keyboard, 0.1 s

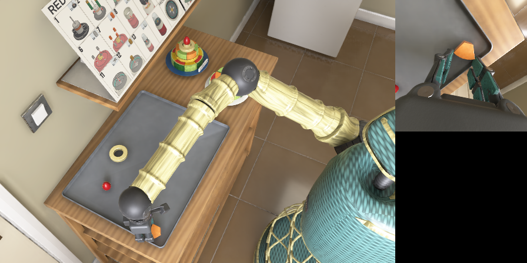R -153 1139 369, 1 100 1, 5 1 -100, 43. Camera 2036, 1 84 54, 100 -1 0

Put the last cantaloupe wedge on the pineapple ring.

> r4 x2
